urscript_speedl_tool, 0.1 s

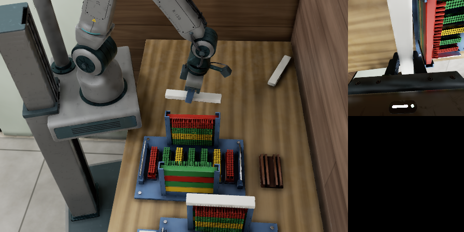R 11 939 912, -20 98 4, -16 1 -99, 28. Base. Camera 1928, -3 75 66, 100 4 0

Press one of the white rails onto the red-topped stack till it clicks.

speedl(in_tool([-0.024, 0.053, -0.016, -0.06, 0.00, -0.22]), a=5)
rq_move(254)
set_base([0.000, 0.000, 0.00])
